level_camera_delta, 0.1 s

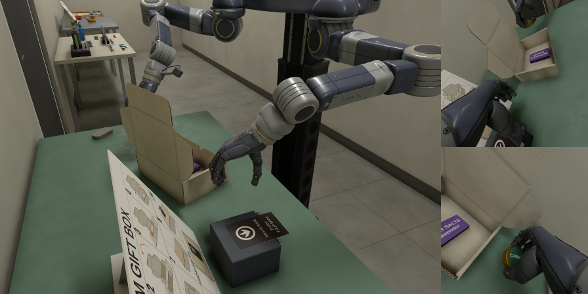R -257 427 958, 0 100 0, -66 0 -75, 48, tips 15 13 124, 21 74 125, 4 78 125, -13 72 122, -27 72 109. L 34 417 618, 0 100 0, 95 0 -30, 62, tips 15 -8 124, 21 -85 125, 4 -85 125, -12 -86 122, -28 -88 109. Base. Camera 1328, -1 48 88, 100 2 0

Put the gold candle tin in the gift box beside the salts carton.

R542496463500487500485t500515498i499492499m500496500r500498499l500500500 L500500500500500500501t500500500i500500500m500500500r500500500l500500500 B500500500
